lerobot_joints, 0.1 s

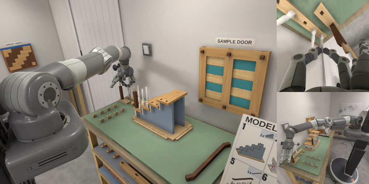R joints -40 88 39 20 -52 66 -110, 642 650 132, 14 33 -93, -79 60 9, 2, tips 0 -16 175, 30 116 164, 0 10 178, -30 115 164. Torso joints 881. Base. Camera 93 -557 647, 43 81 -41, 86 -50 -11
{"j1.pos": -39.6, "j2.pos": 88.0, "j3.pos": 39.3, "j4.pos": 19.6, "j5.pos": -52.4, "j6.pos": 66.4, "j7.pos": -110.1, "grip.pos": 1, "thumb_x.pos": 0.0, "thumb_y.pos": -15.7, "thumb_z.pos": 175.2, "index_x.pos": 30.3, "index_y.pos": 115.5, "index_z.pos": 164.2, "middle_x.pos": 0.0, "middle_y.pos": 9.6, "middle_z.pos": 177.6, "ring_x.pos": -30.3, "ring_y.pos": 115.3, "ring_z.pos": 164.3, "t1.pos": 880.9, "forward.pos": 0.0, "left.pos": 0.0, "turn_left.pos": 0.0}

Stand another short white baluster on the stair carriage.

{"j1.pos": -39.1, "j2.pos": 86.9, "j3.pos": 39.2, "j4.pos": 21.1, "j5.pos": -52.4, "j6.pos": 66.2, "j7.pos": -109.5, "grip.pos": 0, "thumb_x.pos": 0.0, "thumb_y.pos": -5.0, "thumb_z.pos": 170.6, "index_x.pos": 30.3, "index_y.pos": 107.5, "index_z.pos": 169.2, "middle_x.pos": 0.0, "middle_y.pos": -7.3, "middle_z.pos": 169.8, "ring_x.pos": -30.3, "ring_y.pos": 107.3, "ring_z.pos": 169.3, "t1.pos": 880.9, "forward.pos": 0.0, "left.pos": 0.0, "turn_left.pos": 0.0}
